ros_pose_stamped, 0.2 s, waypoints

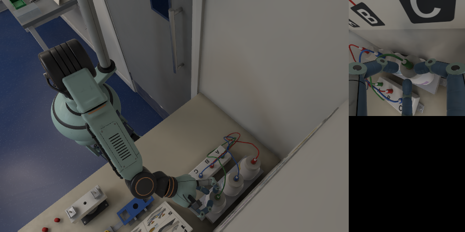R 646 -85 170, 72 40 -57, -24 -63 -74, 30, tips 0 -24 133, 19 11 132, -19 12 133. Base. Camera 656 -250 922, -31 40 -86, 84 54 -5
pose: {position: {x: 0.6463, y: -0.0848, z: 0.1701}, orientation: {x: -0.844, y: 0.268, z: -0.316, w: 0.340}}
gripper: {position: 0.0299}
thumb: {thumb_x: 0.0000, thumb_y: -0.0241, thumb_z: 0.1333}
index: {index_x: 0.0190, index_y: 0.0112, index_z: 0.1324}
middle: {middle_x: -0.0193, middle_y: 0.0119, middle_z: 0.1329}
base: {forward: 0.0000, left: 0.0000, turn_left: 0.000}

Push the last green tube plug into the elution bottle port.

pose: {position: {x: 0.6191, y: -0.0992, z: 0.1872}, orientation: {x: -0.864, y: 0.276, z: -0.284, w: 0.310}}
gripper: {position: 0.0561}
thumb: {thumb_x: 0.0000, thumb_y: -0.0361, thumb_z: 0.1383}
index: {index_x: 0.0330, index_y: 0.0192, index_z: 0.1394}
middle: {middle_x: -0.0323, middle_y: 0.0189, middle_z: 0.1389}
